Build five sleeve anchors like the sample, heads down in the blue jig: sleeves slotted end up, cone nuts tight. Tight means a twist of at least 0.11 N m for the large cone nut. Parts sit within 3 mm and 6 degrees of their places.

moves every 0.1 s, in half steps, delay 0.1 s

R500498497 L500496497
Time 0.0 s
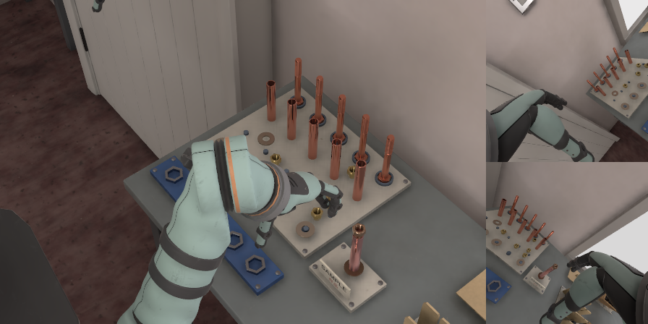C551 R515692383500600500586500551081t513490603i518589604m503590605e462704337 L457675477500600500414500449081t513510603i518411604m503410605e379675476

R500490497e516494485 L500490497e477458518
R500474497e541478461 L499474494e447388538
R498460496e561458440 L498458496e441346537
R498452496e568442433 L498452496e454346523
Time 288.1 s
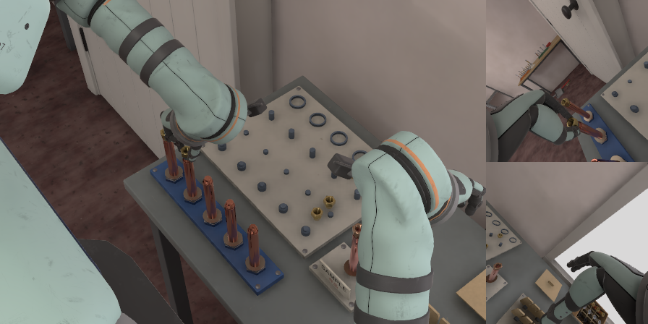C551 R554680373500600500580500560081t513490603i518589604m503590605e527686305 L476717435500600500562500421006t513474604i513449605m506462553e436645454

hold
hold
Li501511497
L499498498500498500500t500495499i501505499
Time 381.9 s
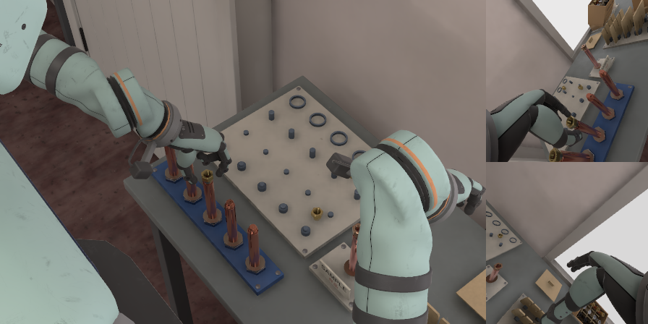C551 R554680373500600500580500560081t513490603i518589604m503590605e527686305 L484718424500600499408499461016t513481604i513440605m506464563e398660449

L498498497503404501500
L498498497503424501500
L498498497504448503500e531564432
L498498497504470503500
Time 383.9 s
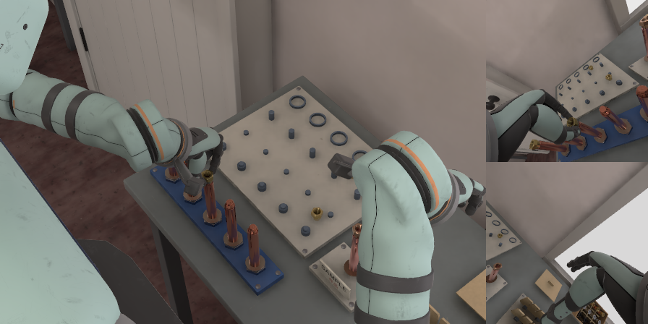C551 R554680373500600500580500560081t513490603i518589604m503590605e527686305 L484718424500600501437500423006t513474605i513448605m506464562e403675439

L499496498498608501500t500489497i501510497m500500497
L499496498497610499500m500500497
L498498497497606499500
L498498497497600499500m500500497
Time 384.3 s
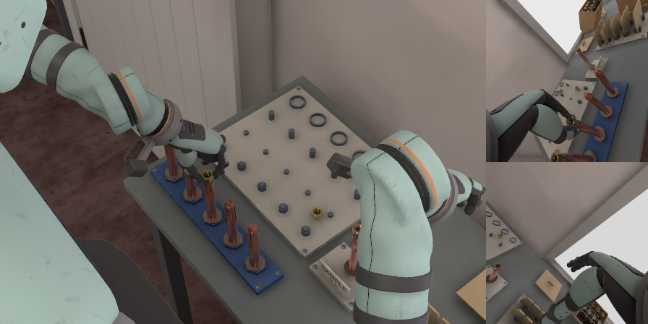C551 R554680373500600500580500560081t513490603i518589604m503590605e527686305 L484718424499600501401499490004t514472604i513447605m506463559e398652452

L500496500497588499500e570400534
L501496502498574501500
L503498505501564502500m500500498
L501498502501574502500
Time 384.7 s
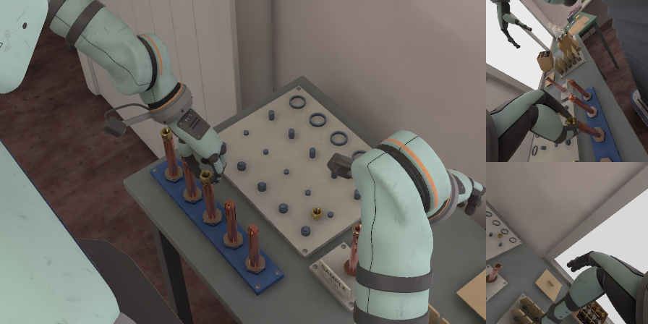C551 R554680373500600500580500560081t513490603i518589604m503590605e527686305 L484718424499600500416499554004t513472604i513447605m506463556e410632459

L498496497498592501500
L499496494497606499500m500499498
L500498496497610499500
L503498496500608500500
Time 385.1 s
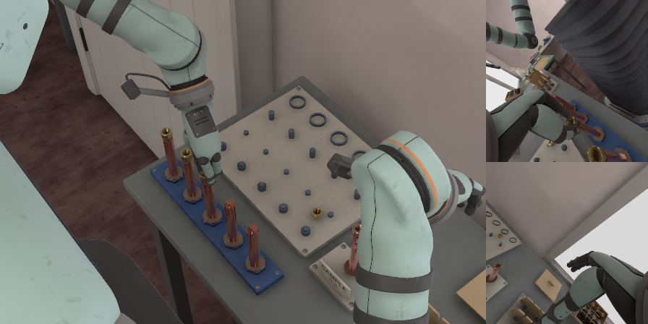C551 R554680373500600500580500560081t513490603i518589604m503590605e527686305 L484718424500600501466499594004t513472604i513447605m506463554e418636459

L503496496501608502500e587510483
L501498497501608502500
L499498498503610501500
L498498497503610501500e579496474
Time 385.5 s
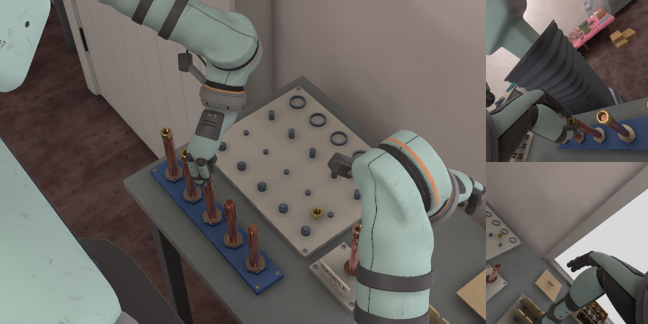C551 R554680373500600500580500560081t513490603i518589604m503590605e527686305 L484718424500600499546501589005t513472604i513447605m506462553e435640455

L499498498503608501500
L500498500503608501500
L499498498503610501500
L499498498502610499500
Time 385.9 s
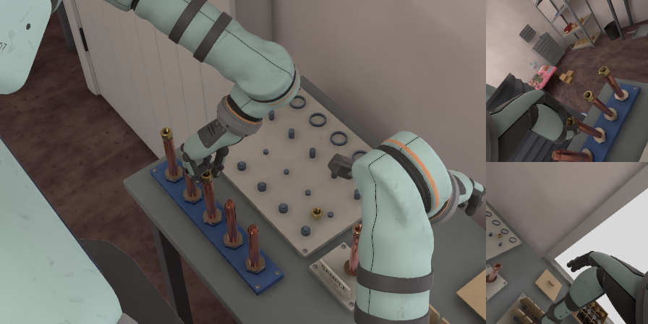C551 R554680372500600500580500560081t513490603i518589604m503590605e527686305 L484719424500600499596500527005t513472604i513447605m506462553e449640450

L497498499502608499500
L497498499502608499500
L499498498502606499500
L499498498502582499500
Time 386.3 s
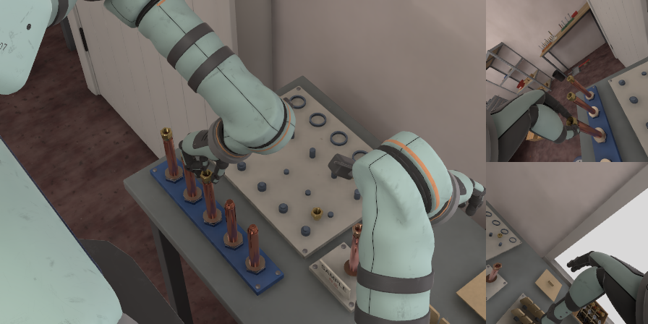C551 R554680372500600500580500560081t513490603i518589604m503590605e527686305 L484719424500600499585500447005t513472604i513447605m506462553e453641448

L499498498502538499500
hold
L500498500500500500500
hold
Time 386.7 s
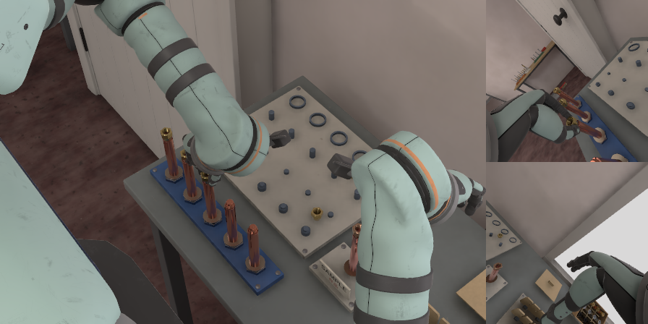C551 R554680373500600500580500560081t513490603i518589604m503590605e527686305 L484719424500600500560500420005t513472604i513447605m506462553e451642448

hold
hold
Lt499490497i502511497
L497498499
hold
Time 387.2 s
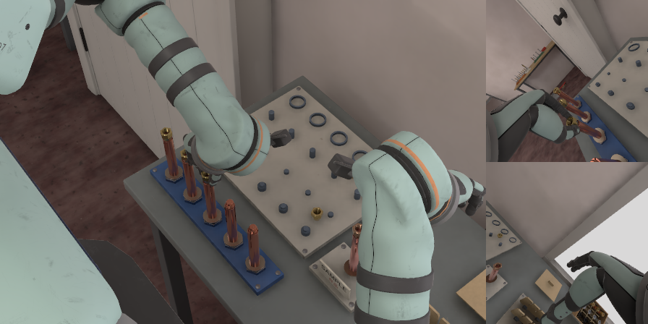C551 R554680372500600500580500560081t513490603i518589604m503590605e527686305 L484719424500600500560500420005t513472604i513448605m506462553e451642449

hold
L499498498500498500500t500493498i501508498
L499498498500494500500t500498499i500503499
L499498498500486500500t500501500i500499500
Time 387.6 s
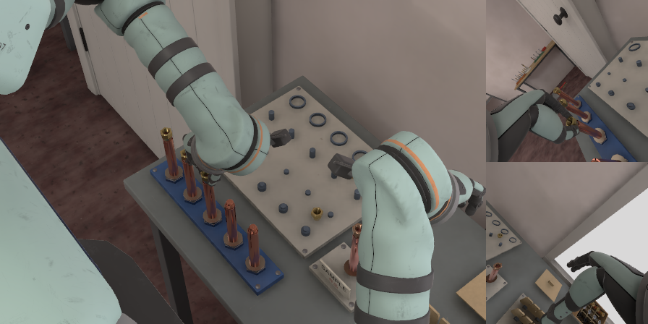C551 R554680372500600500580500560081t513490603i518589604m503590605e527686305 L484719424500600500560500420005t512472604i513447605m506462553e451642449

L497498499500474500500t500501500i500499500
L497498499500452500500t501501500i500498500
L500498500500430500500t501502500i500497500
L499498498500414500500t501506500i500494500m500500501
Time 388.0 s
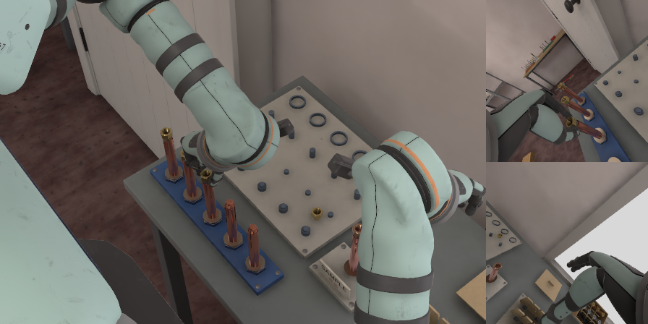C551 R554680372500600500580500560081t513490603i518589604m503590605e527686305 L484719424500600500576500435008t512474604i513446606m506462553e453641448

L499496498500404500500t501507500i500495500m500501505
L499496498500400500500t500505500i500497500m500500505
L497496499500400500500t500502500m500500505
L497496499500400500500m499500505
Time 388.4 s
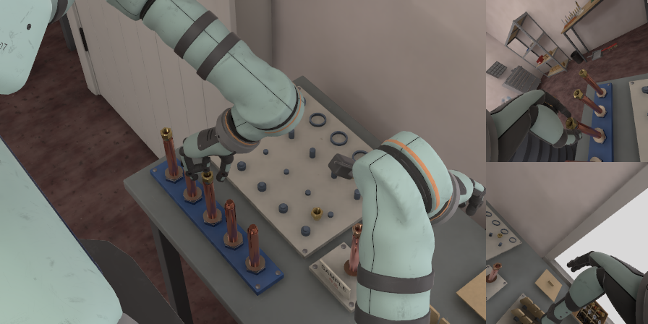C551 R554680372500600500580500560081t513490603i518589604m503590605e527686305 L484719424500600500600500501016t513480604i513441605m506463556e452639449

L497498499500400500500
L497498499499400498500m500500502
L499496498501398497500m500500502
L499496498500400500500
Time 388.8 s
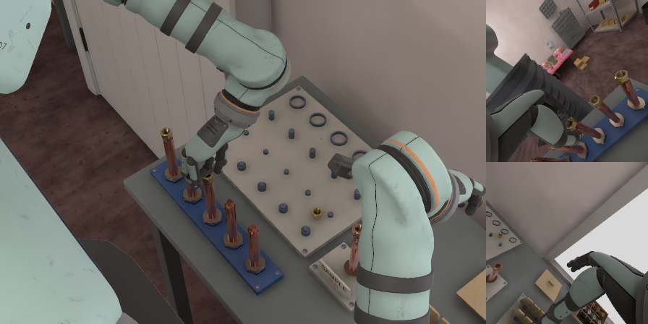C551 R554680373500600500580500560081t513490603i518589604m503590605e527686305 L484719424500600500571500570016t513481604i513440606m505463561e442639453

L497498499499400498500
L497498499501400497500
L497498499499400498500e424486512
L498498497499400498500
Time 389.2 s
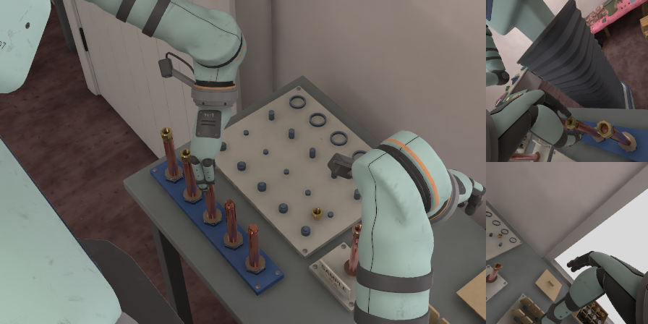C551 R554680373500600500580500560081t513490603i518589604m503590605e527686305 L484719424499600501501499600016t513481604i513440606m505463562e426639458

L498498497502402499500
L498498497502416499500
L498496497501430497500
L497496495499436498500
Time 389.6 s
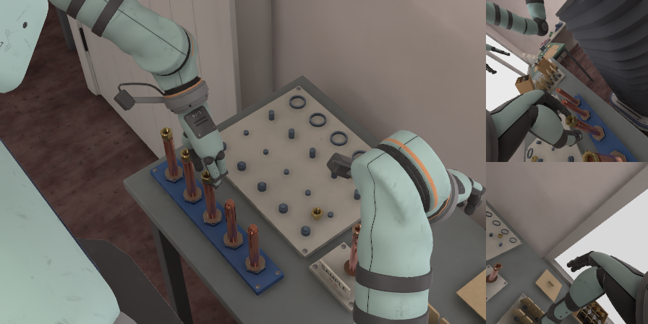C551 R554680373500600500580500560081t513490603i518589604m503590605e527686305 L484719424499600501435499576016t513481604i513440606m505463562e414634459

L499496489497436499500e459528493
L500498491500432500500e430574482
L498498501502424499500
L499496503502412499500
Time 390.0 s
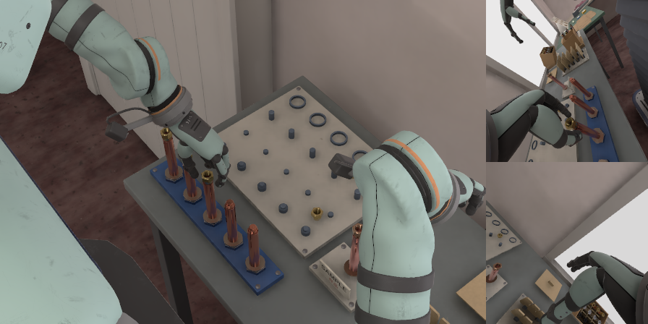C551 R554680373500600500580500560081t513490603i518589604m503590605e527686305 L484719423499600499407499536016t513481604i513440606m505463562e405638458

L500496500503402498500
L502496499503396498500
L502496499503396498500
L500498500503396501500
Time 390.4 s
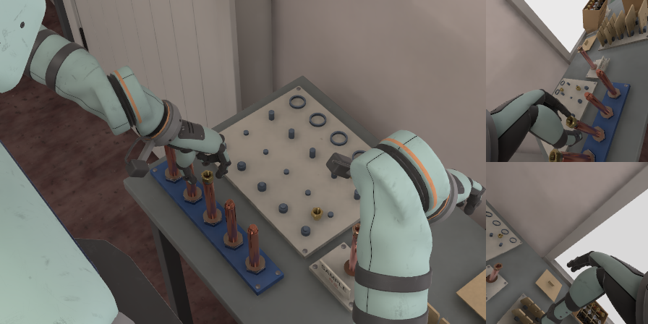C551 R554680373500600500580500560081t513490603i518589604m503590605e527686305 L484719424500600499406499467016t513481604i513440606m505463562e398657450

L499498498503400501500
L499496498503418501500e539596423
L496496497504440503500
L496498497504462503500
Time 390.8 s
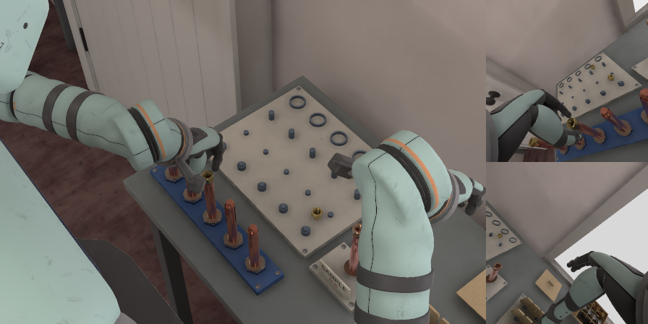C551 R554680373500600500580500560081t513490603i518589604m503590605e527686305 L484718424501600499451499413016t513481604i513440606m505463562e404680435

L499500498503480501500
L499500498501492502500
hold
hold
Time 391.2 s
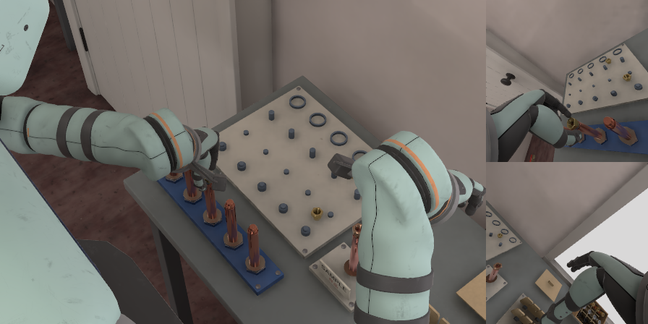C551 R554680373500600500580500560081t513490603i518589604m503590605e527686305 L484719424500600500468500405016t513481604i513440606m505463562e407687427

L499496498t500497500i500503500
L498494497500502500500t500495500i500506500
L498496497500504500500
Lt500496500i500506500
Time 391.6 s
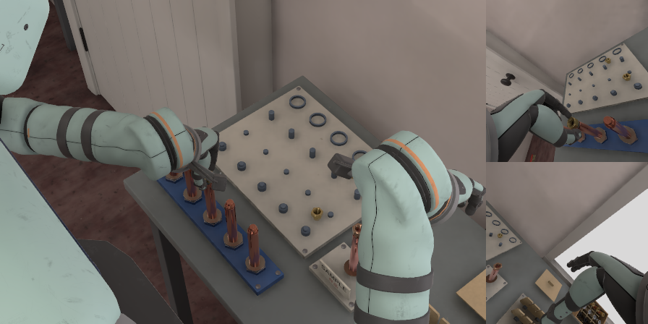C551 R554680373500600500580500560081t513490603i518589604m503590605e527686305 L484718424500600500467500405012t513478604i513444606m505463562e407687427

L499498498502504499500t500496500i500506500
L499496498502504499500t500496500i500506500
L499496498500508500500t500498500i500502500
L499498498498516501500t500497499i501505498e494474531
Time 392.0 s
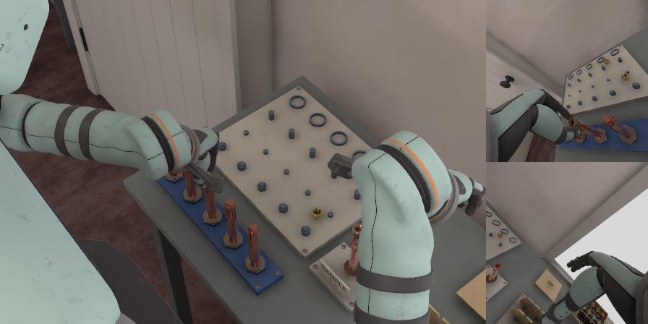C551 R554680373500600500580500560081t513490603i518589604m503590605e527686305 L484718424500600501464501407007t513475605i513448606m505463562e407686428

L499498498500536500500t500492498i501509497m500500498
L499498498500558500500t501489497i502512496m500500497
L499498498500582500500
L497498499498602501500t500488496i502512496m500500497
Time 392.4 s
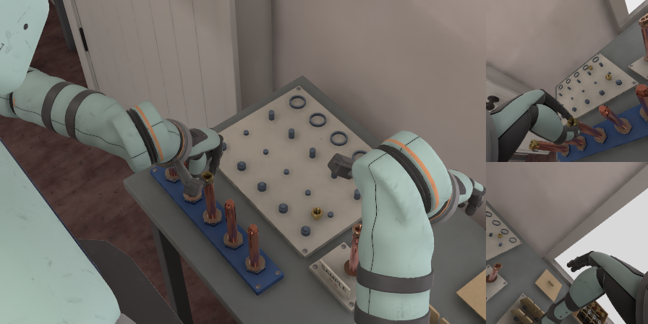C551 R554680373500600500580500560081t513490603i518589604m503590605e527686305 L484719423500600501435500424006t513474605i513450605m505463560e404676438

L497498499498610501500m500500497
L499498498498612501500
L498498497498610501500e516392546
L498498497497604499500t500489497m500500497
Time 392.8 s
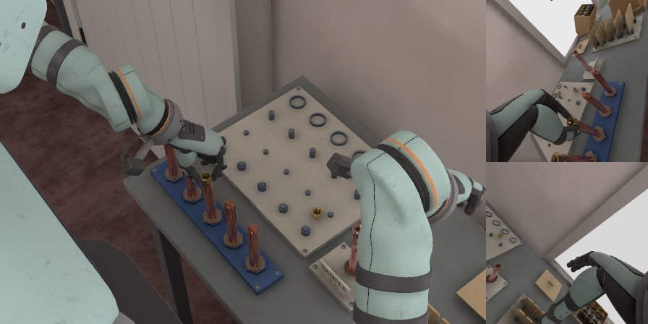C551 R554680373500600500580500560081t513490603i518589604m503590605e527686305 L484719423499600501400499496005t513474604i513450605m505463557e398653452

L500496500497588499500
L503496501497572499500
L502496503500564500500m500500498
L500498504501570502500e536496503
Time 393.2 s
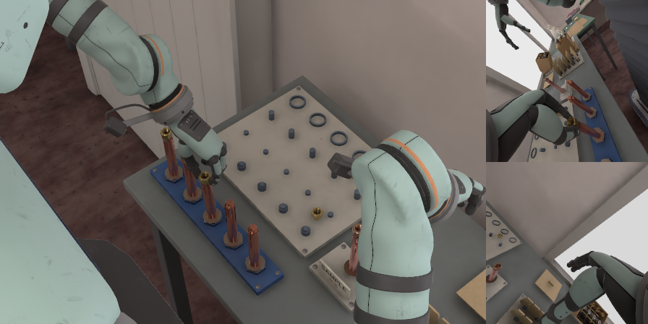C551 R554680373500600500580500560081t513490603i518589604m503590605e527686305 L484719424500600501417499555005t513474604i513450605m505463555e410633459

L499498498499590503500
L499496494497606499500
L502496495497610499500
L501498497498610501500
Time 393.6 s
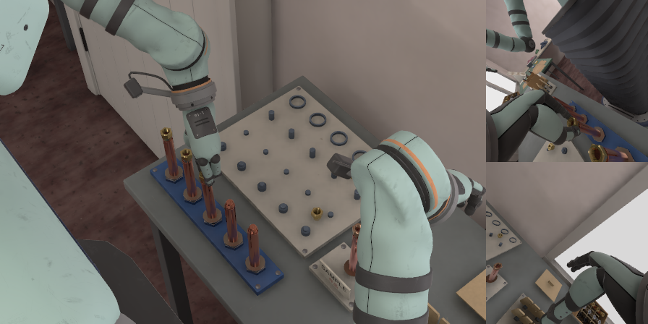C551 R554680373500600500580500560081t513490603i518589604m503590605e527687305 L484719424500600500471500596005t513474604i513450605m505463554e418636459

L501498497501610502500e590512484
L500498496503610501500
L500498496503610501500
L499498498503610501500
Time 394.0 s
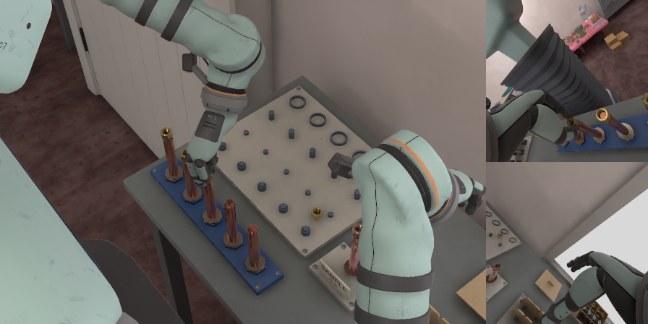C551 R554680373500600500580500560081t513490603i518589604m503590605e527686305 L484719424501600499551500586005t513474604i513450605m505463554e435640456

L499498498503610501500e569498473
L500498500503612501500
L500498500503610501500
L499498498503610501500
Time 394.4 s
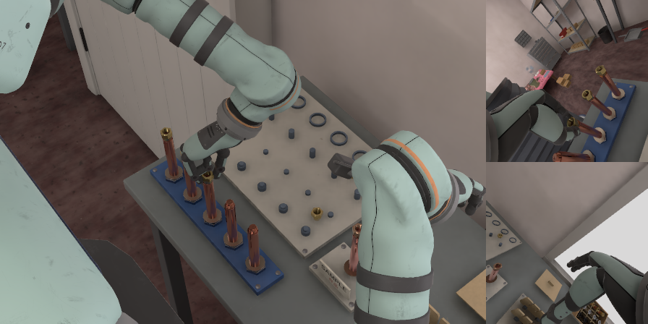C551 R554680373500600500580500560081t513490603i518589604m503590605e527686305 L484719424500600499598500520005t513474604i513450605m505463554e449640450

L500498500502610499500
L500498500502610499500e514500492
L499498498502610499500
L499498498502588499500
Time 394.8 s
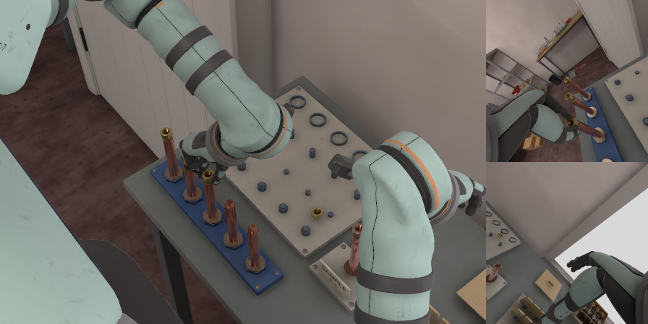C551 R554680372500600500580500560081t513490603i518589604m503590605e527686305 L484719424500600500580500440005t513474604i513450605m505463554e454640448

L499498498502542499500
hold
L499498498500500500500
hold
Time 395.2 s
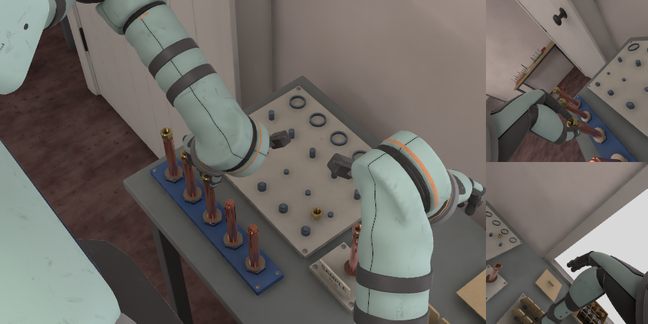C551 R554680373500600500580500560081t513490603i518589604m503590605e527686305 L484719424500600500559500420005t513474604i513450605m505463554e452641448

hold
L497496499500498500500t500494498i501506498m500500499
L497498499500494500500t500499500i500501500m500500499
L499498498500486500500t500501500i500499500m500500501
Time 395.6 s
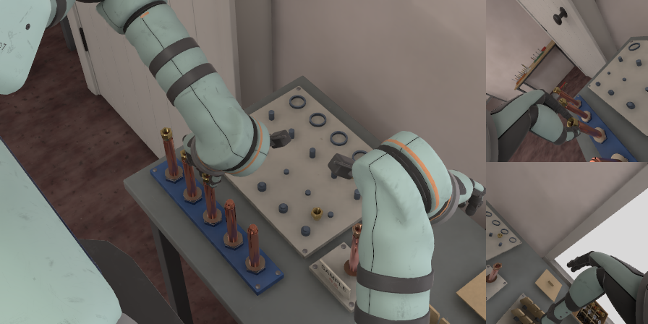C551 R554680373500600500580500560081t513490603i518589604m503590605e527686305 L484719424500600500560500420006t513475604i513449606m505463553e452641448

L499496498500474500500t500502500i500498500m500500501
L499498498500452500500t500502500i500498500
L499498498500430500500t501503500i500498500
L499496498500414500500t500505500i499493500m500500502
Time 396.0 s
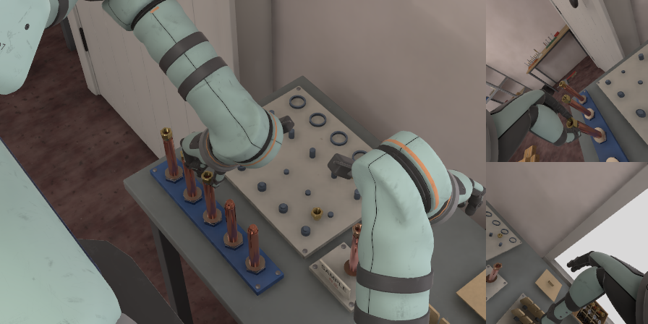C551 R554680373500600500580500560081t513490603i518589604m503590605e527686305 L484719424500600500580500440009t513477604i513447606m505463554e454640448

L499496498500404500500i500494500m500499503
L497498499500400500500t500502500m500500504
L497498499500398500500m500500504
L497496499500398500500m500500503
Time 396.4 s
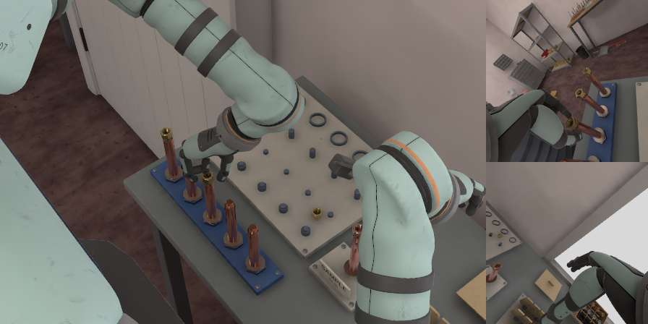C551 R554680372500600500580500560081t513490603i518589604m503590605e527686305 L484719424500600500600500510016t513481604i513441606m505462557e453638449

L498496501499400498500
L499498498499400498500m500500502
L499498498500400500500
L497496499500400500500
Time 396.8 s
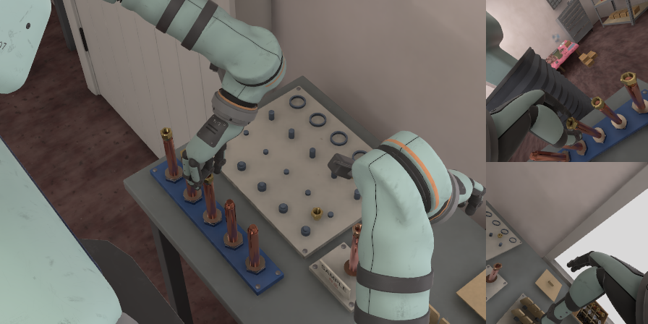C551 R554680373500600500580500560081t513490603i518589604m503590605e527686305 L484719423500600500564500577016t513481604i513441606m505463560e443639453

L497496499499400498500m500500501e425492521
L497498499501400497500m500500501
L498498497501398497500
L498496497499398498500
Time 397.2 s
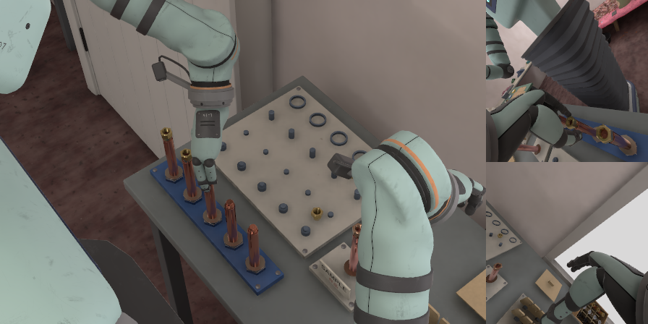C551 R554680373500600500580500560081t513490603i518589604m503590605e527686305 L484719424499600501492499600016t513481604i513441606m505463561e427637458

L496496497499402498500m500501501e444472506
L498498497502420499500
L500498496502438499500
L500498496501446497500
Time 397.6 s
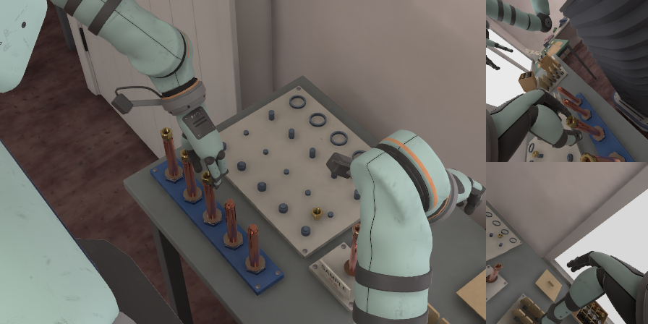C551 R554680373500600500580500560081t513490603i518589604m503590605e527686305 L484719424499600501431499573016t513481604i513441606m505464562e415632459

L498496492499446498500e474506499
L498496492497438499500e437558490
L498496497500430500500e425584480
L498496501502422499500
